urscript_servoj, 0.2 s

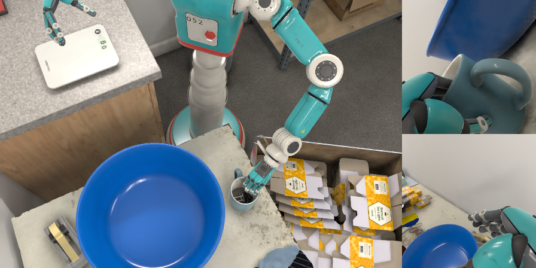R joints 109 52 -41 94 -94 90 -91, 368 -147 1263, 27 80 -54, 93 -36 -8, 63, tips 10 -8 81, 14 69 82, 3 70 83, -8 70 80, -19 69 68. L joints 54 65 -87 80 38 5 36, 399 252 800, 32 -13 -94, -86 37 -35, 16, tips 10 -19 83, 14 -44 83, 3 -45 83, -8 -45 81, -18 -55 72. Torso joints 353. Camera 730 217 1796, -40 -13 -91, -33 94 1
servoj([1.9052, 0.8998, -0.7228, 1.6416, -1.6360, 1.5622, -1.5898]) # right
rq_move(0) # right
set_thumb([0.010, -0.008, 0.081]) # right
set_index([0.014, 0.069, 0.082]) # right
set_middle([0.003, 0.070, 0.083]) # right
set_ring([-0.008, 0.070, 0.080]) # right
set_little([-0.019, 0.069, 0.068]) # right
servoj([0.9428, 1.1283, -1.5259, 1.3953, 0.6657, 0.0884, 0.6351]) # left
rq_move(191) # left
set_thumb([0.010, -0.019, 0.083]) # left
set_index([0.014, -0.044, 0.083]) # left
set_middle([0.003, -0.045, 0.083]) # left
set_ring([-0.008, -0.045, 0.081]) # left
set_little([-0.018, -0.055, 0.072]) # left
set_torso([0.353])

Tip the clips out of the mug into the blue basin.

servoj([0.9439, 1.1275, -1.5285, 1.3929, 0.6665, 0.0910, 0.6374]) # left
rq_move(214) # left
set_thumb([0.010, -0.020, 0.082]) # left
set_index([0.014, -0.039, 0.083]) # left
set_middle([0.003, -0.040, 0.083]) # left
set_ring([-0.008, -0.039, 0.081]) # left
